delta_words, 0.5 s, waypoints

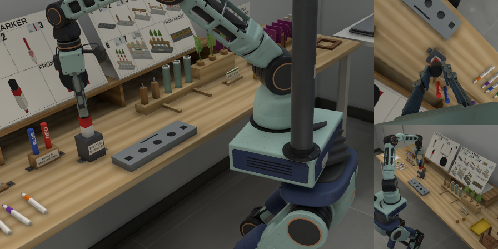R -355 625 1344, 1 100 1, 18 1 -98, 31. Base. Camera 1572, -4 47 88, 100 8 0

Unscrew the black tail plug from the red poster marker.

R up 1 near 1 tipnear 1 ccw 46 tipright 1 close 10 B500500500
